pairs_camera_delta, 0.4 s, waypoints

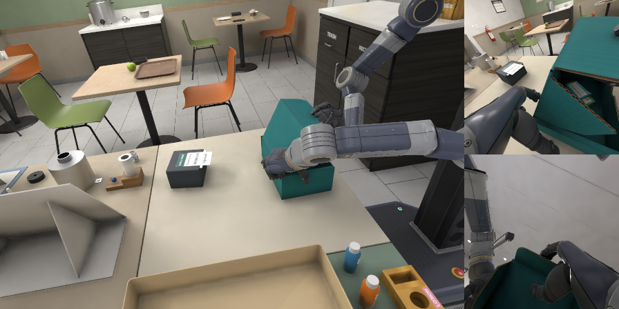R 238 -87 781, -92 15 -37, 8 -83 -54, 49, tips 15 16 124, 24 80 125, 6 80 125, -10 41 64, -21 39 59. L 159 55 770, 31 58 75, 78 29 -55, 96, tips 15 10 123, 24 -100 126, 7 -105 125, -10 -40 66, -21 -39 60. Base. Camera 1363, -11 -82 -57

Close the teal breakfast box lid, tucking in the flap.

R: position x=+25 y=-7 z=+0 rotation rx=+0.4 ry=+0.8 rz=-1.2 grip=-6 thumb thumb_x=+0 thumb_y=+0 thumb_z=+0 index index_x=+0 index_y=-6 index_z=+0 middle middle_x=+0 middle_y=-6 middle_z=+0 ring ring_x=+0 ring_y=+0 ring_z=+2 little little_x=+0 little_y=+0 little_z=+0 | L: position x=+0 y=+0 z=+0 rotation rx=+0.0 ry=+0.2 rz=+0.0 grip=-1 thumb thumb_x=+0 thumb_y=+0 thumb_z=+1 index index_x=-1 index_y=+6 index_z=+1 middle middle_x=+0 middle_y=+0 middle_z=+0 ring ring_x=+0 ring_y=+0 ring_z=+0 little little_x=+0 little_y=+0 little_z=+0 | base forward=+0 left=+0 turn_left=+0.0
